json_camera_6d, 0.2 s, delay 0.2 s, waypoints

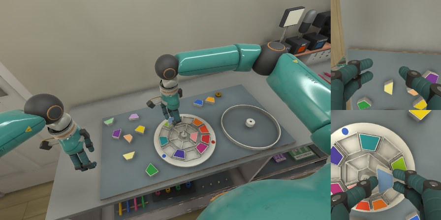R 26 35 627, 9 67 73, -45 -63 63, 22, tips 0 -20 145, 12 19 146, -12 18 147. L -253 156 533, 9 67 73, -26 -69 67, 42, tips 0 30 146, 12 -29 147, -12 -28 146. Base. Camera 591, -9 -67 -73
{"right": {"position": [0.026, 0.035, 0.627], "rotation": [-0.890, 0.384, -0.246, -0.448, -0.632, 0.633], "gripper": 0.022, "thumb": [0.000, -0.020, 0.145], "index": [0.012, 0.019, 0.146], "middle": [-0.012, 0.018, 0.147]}, "left": {"position": [-0.253, 0.156, 0.533], "rotation": [-0.962, 0.251, -0.109, -0.257, -0.694, 0.673], "gripper": 0.042, "thumb": [0.000, 0.030, 0.146], "index": [0.012, -0.029, 0.147], "middle": [-0.012, -0.028, 0.146]}, "base": [0.000, 0.000, 0.000]}

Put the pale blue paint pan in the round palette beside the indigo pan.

{"right": {"position": [0.031, 0.050, 0.612], "rotation": [-0.996, 0.087, 0.038, -0.038, -0.730, 0.683], "gripper": 0.007, "thumb": [0.000, -0.012, 0.143], "index": [0.012, 0.013, 0.145], "middle": [-0.012, 0.012, 0.145]}, "left": {"position": [-0.252, 0.156, 0.533], "rotation": [-0.964, 0.245, -0.105, -0.250, -0.697, 0.672], "gripper": 0.041, "thumb": [0.000, 0.030, 0.146], "index": [0.012, -0.028, 0.147], "middle": [-0.012, -0.029, 0.146]}, "base": [-0.001, 0.000, 0.000]}
